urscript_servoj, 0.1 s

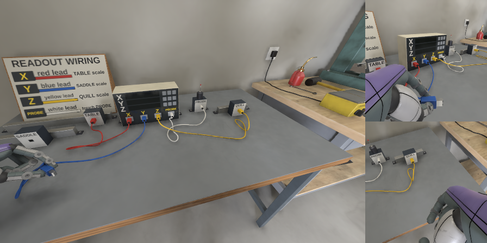R joints 141 77 -72 107 -70 95 -116, 439 -281 253, -25 56 -79, 88 -21 -43, 15, tips 17 26 107, 17 68 108, 6 44 75, -10 40 66. L joints -7 42 71 124 108 -79 5, 315 386 98, 13 -60 -79, -99 -2 -15, 0, tips 20 -53 120, 22 -77 127, 6 -40 64, -10 -38 59. Torso joints 305. Base. Camera 204 16 383, 80 15 -58, 19 -98 0
servoj([2.4625, 1.3511, -1.2509, 1.8594, -1.2245, 1.6569, -2.0217]) # right
rq_move(214) # right
set_thumb([0.017, 0.026, 0.107]) # right
set_index([0.017, 0.068, 0.108]) # right
set_middle([0.006, 0.044, 0.075]) # right
set_ring([-0.010, 0.040, 0.066]) # right
servoj([-0.1283, 0.7325, 1.2478, 2.1572, 1.8840, -1.3788, 0.0819]) # left
rq_move(255) # left
set_thumb([0.020, -0.053, 0.120]) # left
set_index([0.022, -0.077, 0.127]) # left
set_middle([0.006, -0.040, 0.064]) # left
set_ring([-0.010, -0.038, 0.059]) # left
set_torso([0.305])
set_base([0.000, 0.000, 0.0000])

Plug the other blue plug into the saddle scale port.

set_thumb([0.017, 0.025, 0.107]) # right
set_index([0.017, 0.069, 0.108]) # right
servoj([-0.1271, 0.7312, 1.2478, 2.1543, 1.8867, -1.3791, 0.0807]) # left
set_thumb([0.024, -0.070, 0.110]) # left
set_index([0.021, -0.059, 0.125]) # left
set_base([0.000, 0.000, -0.0001])
